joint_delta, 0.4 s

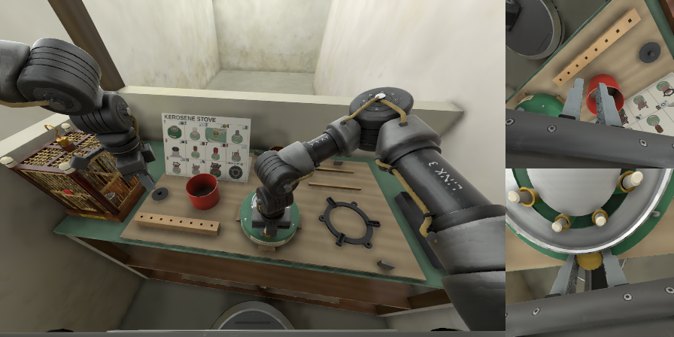R joints 97 4 -113 120 -67 -5 25, 381 -54 95, 2 0 -100, -3 -100 0, 33. L joints 130 41 -121 124 -71 23 108, 438 291 285, 0 0 -100, 87 49 -1, 20. Torso joints 753. Base. Head 0 45. Camera 131 0 651, 71 0 -71, 0 -100 0

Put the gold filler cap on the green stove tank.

R484499515490478499763515 L500500499498500500498500 B500500500
